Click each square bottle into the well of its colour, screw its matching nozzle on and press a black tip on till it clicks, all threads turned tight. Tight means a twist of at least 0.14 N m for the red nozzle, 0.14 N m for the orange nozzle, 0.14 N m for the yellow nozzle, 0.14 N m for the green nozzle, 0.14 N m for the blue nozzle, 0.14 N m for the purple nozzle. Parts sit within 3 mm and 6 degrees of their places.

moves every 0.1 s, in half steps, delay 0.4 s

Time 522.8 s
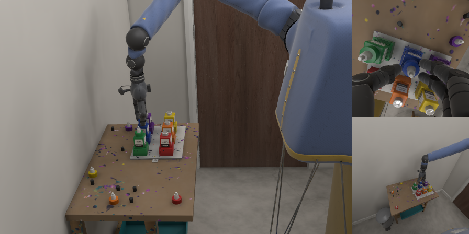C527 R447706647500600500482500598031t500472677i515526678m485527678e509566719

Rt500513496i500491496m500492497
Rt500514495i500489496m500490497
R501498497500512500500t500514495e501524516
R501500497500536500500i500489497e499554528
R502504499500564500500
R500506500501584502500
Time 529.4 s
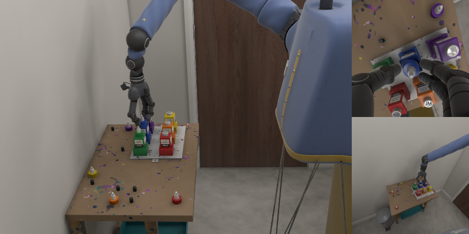C527 R447706647500600500536500593035t500470676i515528678m485528678e509555711

R503498501500478500500
R503496495
hold
hold
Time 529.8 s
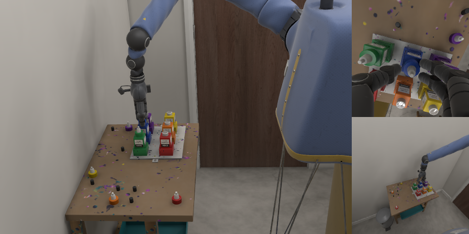C527 R447706648500600500481500598035t500470676i515528678m485528678e509561716

hold
Rt500504500i500494499m500496500
Ri500494499
Rt500504500i500495500m500496500
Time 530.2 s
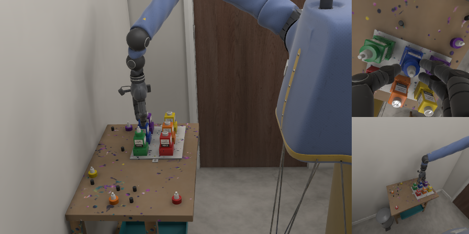C527 R447706647500600500479500598035t500470676i515528678m485528678e509561716

Rt500499500i500499500m500496500
Ri500501500m500496500
Rm500496500
Rt500505499i500496499m500498499
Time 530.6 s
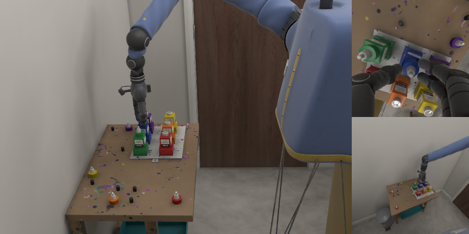C527 R447706647500600500479500598029t500473676i515524678m485525678e509561716

Rt500510497i500492498m500495498
R501500497500512500500t500507499i500494499m500497499e499528515
R501502496500538500500t500507498i500494498m500496498e500566540
R499504498500564500500t500507498i500493498m500494498e501584548
R500506500500584500500t500508498i500492498m500492498
R499506498502594499500t500510497i500491498m500492498
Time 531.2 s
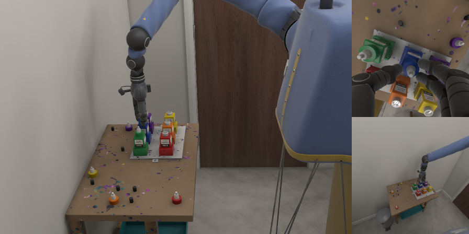C527 R447706647500600500480500598026t500474676i515523678m485522678e509562717

R499506498502598499500t500512496i500491498m500492498
R499506498500598500500m500491498e500530513
R500506500500598500500i500490497m500491497
R500506500500596500500
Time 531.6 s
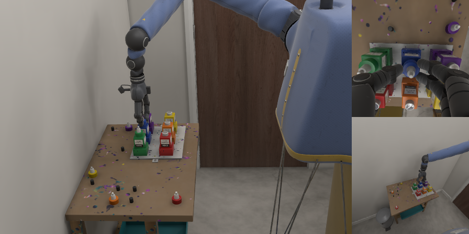C527 R447707648500600500528500596025t500474676i515522677m485522677e509575723

R500506500502596499500e499522509
R501506502502596499500e498506501
R501506502500596500500
R503504501500596500500e501520508
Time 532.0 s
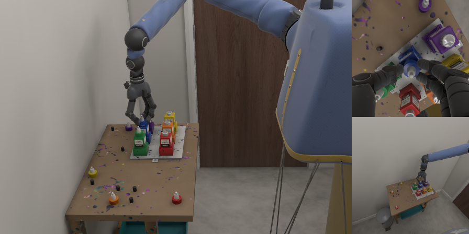C527 R447707647500600500579500562024t500475676i515523678m485522677e509578725

R503504501500598500500
R503506501502598499500
R503504501502598499500e501524508
R503504501500598500500
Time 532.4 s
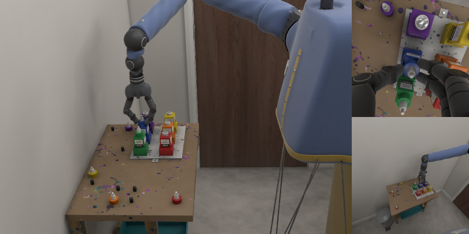C527 R447707648500600500600500498024t500476676i515523678m485522677e509581726

R503506501500598500500e504522511
R504504501500598500500
R504504501502598499500
R504506501502598499500e500524506
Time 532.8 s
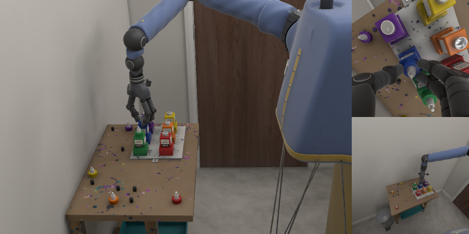C527 R447707648500600500568500427024t500476676i515523678m485522677e509586728

R504504499500598500500
R504504499500598500500e503522510
R504504499500600500500
R504504499502598499500e500522506
